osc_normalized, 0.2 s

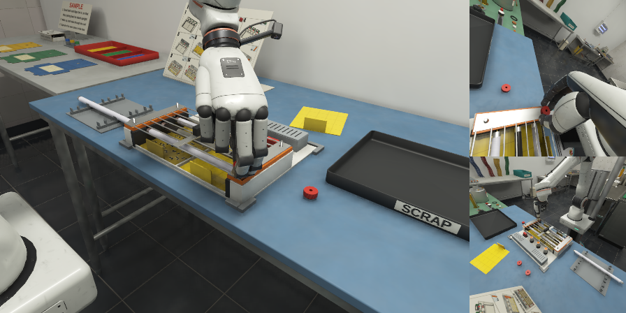R 455 -169 82, -2 1 -100, -59 -80 0, 19, tips 22 46 177, 33 86 177, 9 86 178, -14 60 80, -31 59 73. Base. Camera 69 -472 380, 67 55 -50, 64 -77 1

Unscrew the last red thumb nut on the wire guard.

[-0.001, 0.004, 0.002, -0.002, 0.004, 0.589, 0.94, 0.000, 0.000, 0.000, 0.000, 0.000, 0.000, 0.000, 0.000, 0.000, 0.000, 0.000, 0.000, 0.000, 0.000, 0.000, 0.000, 0.000, 0.000]
